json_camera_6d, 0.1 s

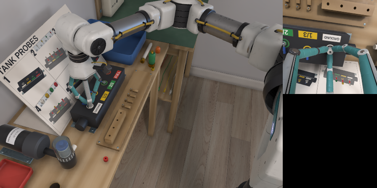R -184 29 870, -2 68 74, -65 55 -52, 9, tips 0 -10 199, 10 6 199, -10 5 199. Base. Camera 741, 1 -68 -73
{"arm": {"position": [-0.184, 0.029, 0.870], "rotation": [0.758, 0.488, -0.432, -0.652, 0.550, -0.522], "gripper": 0.009, "thumb": [0.000, -0.010, 0.199], "index": [0.010, 0.006, 0.199], "middle": [-0.010, 0.005, 0.199]}, "base": [0.000, 0.000, 0.000]}

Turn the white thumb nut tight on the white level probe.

{"arm": {"position": [-0.184, 0.028, 0.869], "rotation": [0.162, 0.723, -0.671, -0.987, 0.107, -0.123], "gripper": 0.000, "thumb": [0.000, 0.003, 0.194], "index": [-0.007, -0.004, 0.191], "middle": [0.007, -0.004, 0.192]}, "base": [0.000, 0.000, 0.000]}
